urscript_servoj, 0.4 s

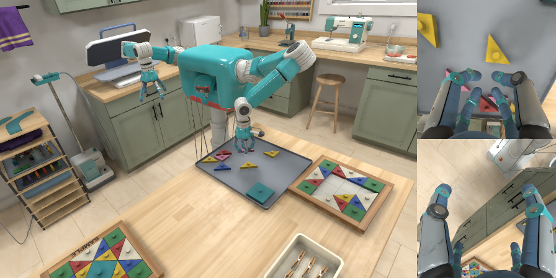R joints 105 35 -69 89 109 -98 -11, 417 -40 297, 0 0 -100, 0 100 0, 126, tips 0 -73 123, 72 0 123, 0 72 123, -72 0 123. L joints -47 122 24 129 -86 53 94, 288 426 82, 1 4 -100, 64 77 3, 26, tips 0 20 123, 20 0 123, 0 -20 123, -20 0 123. Torso joints 516. Base. Camera 1013 979 766, -56 -61 -56, -69 72 -10
servoj([1.8411, 0.6067, -1.2128, 1.5568, 1.9035, -1.7058, -0.1939]) # right
rq_move(0) # right
set_thumb([0.000, -0.073, 0.123]) # right
set_index([0.072, 0.000, 0.123]) # right
set_middle([0.000, 0.072, 0.123]) # right
set_ring([-0.072, 0.000, 0.123]) # right
servoj([-0.8150, 2.1378, 0.4171, 2.2487, -1.4956, 0.9266, 1.6374]) # left
rq_move(202) # left
set_thumb([0.000, 0.020, 0.123]) # left
set_index([0.020, 0.000, 0.123]) # left
set_middle([0.000, -0.020, 0.123]) # left
set_ring([-0.020, 0.000, 0.123]) # left
set_torso([0.516])
set_base([0.000, 0.000, 0.0000])

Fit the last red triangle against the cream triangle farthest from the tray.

servoj([1.8417, 0.6059, -1.2124, 1.5557, 1.9041, -1.7061, -0.1939]) # right
servoj([-0.9247, 2.4727, 0.5603, 2.3069, -1.4453, 0.7288, 1.9915]) # left
set_middle([0.000, -0.019, 0.123]) # left
set_base([0.000, 0.000, 0.0003])
